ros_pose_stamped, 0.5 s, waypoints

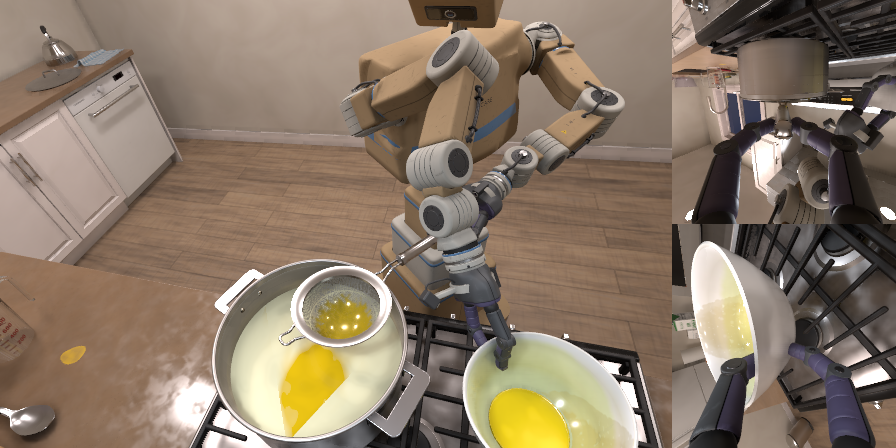R 596 -399 1062, 69 -11 -71, -71 8 -70, 0, tips 0 -5 145, 0 11 144. L 366 -326 1096, 16 -98 -14, 99 16 -1, 14, tips 0 15 145, 0 -16 145. Camera 751 -678 1631, -68 26 -69, 47 87 -13
right_pose: {position: {x: 0.5959, y: -0.3993, z: 1.0620}, orientation: {x: -0.613, y: 0.693, z: -0.293, w: 0.239}}
right_gripper: {position: 0.0000}
right_thumb: {thumb_x: 0.0000, thumb_y: -0.0051, thumb_z: 0.1448}
right_index: {index_x: 0.0000, index_y: 0.0112, index_z: 0.1439}
left_pose: {position: {x: 0.3663, y: -0.3256, z: 1.0960}, orientation: {x: 0.487, y: 0.577, z: -0.427, w: 0.498}}
left_gripper: {position: 0.0139}
left_thumb: {thumb_x: 0.0000, thumb_y: 0.0146, thumb_z: 0.1450}
left_index: {index_x: 0.0000, index_y: -0.0160, index_z: 0.1454}

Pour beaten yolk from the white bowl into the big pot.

right_pose: {position: {x: 0.5956, y: -0.4001, z: 1.0126}, orientation: {x: -0.611, y: 0.692, z: -0.300, w: 0.243}}
right_thumb: {thumb_x: 0.0000, thumb_y: 0.0226, thumb_z: 0.1251}
right_index: {index_x: 0.0000, index_y: -0.0241, index_z: 0.1203}
left_pose: {position: {x: 0.3663, y: -0.3257, z: 1.0960}, orientation: {x: 0.487, y: 0.577, z: -0.426, w: 0.498}}
left_gripper: {position: 0.0002}
left_thumb: {thumb_x: 0.0000, thumb_y: -0.0147, thumb_z: 0.1278}
left_index: {index_x: 0.0000, index_y: 0.0257, index_z: 0.1189}
